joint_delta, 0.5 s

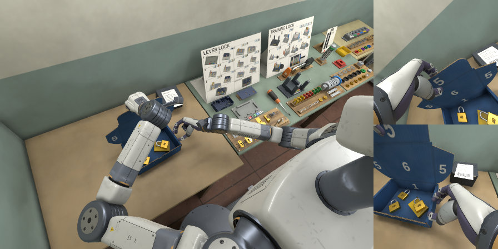R joints 16 29 -45 107 18 -49 74, 504 -28 80, 4 63 -78, 99 -12 -5, 31, tips 18 24 124, 24 70 125, 6 70 125, -10 40 66, -21 39 60. L joints 52 31 -56 109 19 -82 56, 611 97 254, 23 -1 -97, -97 4 -23, 27, tips 15 -25 124, 24 -67 125, 6 -68 125, -10 -40 66, -21 -39 60. Torso joints 794. Base. Camera 170 309 934, 35 -40 -84, -61 -78 12

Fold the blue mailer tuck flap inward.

R495493496488484505500501t486500500i500500500m500500501r500500500l500500500 L501500501495503503498487t500492500i500505500m500507500r500500500l500500500 B500500500
